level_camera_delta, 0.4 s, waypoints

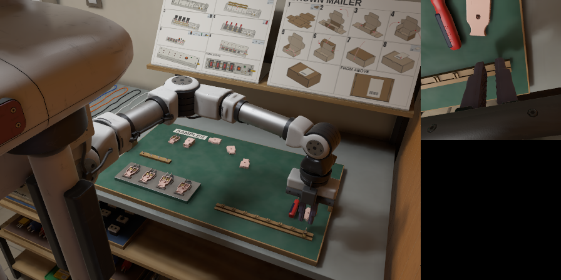R 236 643 656, 0 100 0, 90 0 -43, 12. Base. Camera 1505, 0 54 84, 100 0 0

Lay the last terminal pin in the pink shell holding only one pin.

R505505497500500499500 B500500500
